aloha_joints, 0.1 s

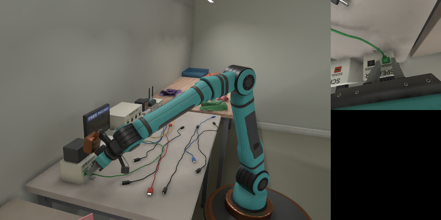R joints -66 15 98 -46 44 74, 501 716 61, 65 22 -73, -34 94 -1, 30. Camera -219 1264 602, 54 -78 -31, -81 -58 4
[-1.154, 0.270, 1.703, -0.806, 0.772, 1.290, 0.27]

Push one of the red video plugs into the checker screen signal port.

[-1.156, 0.203, 1.754, -0.749, 0.681, 1.127, 0.27]
